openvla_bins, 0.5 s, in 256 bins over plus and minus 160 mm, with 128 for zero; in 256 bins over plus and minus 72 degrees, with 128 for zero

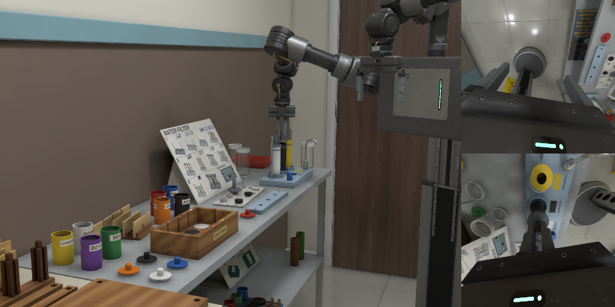R 219 -85 2408, 0 99 17, 99 2 -10, 12. L 438 -165 1656, 0 99 17, -79 -10 61, 110. Base. Camera 528, 0 -99 -17

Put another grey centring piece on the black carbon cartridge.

128 134 129 128 128 128 1 128 128 128 128 128 128 255 128 128 128
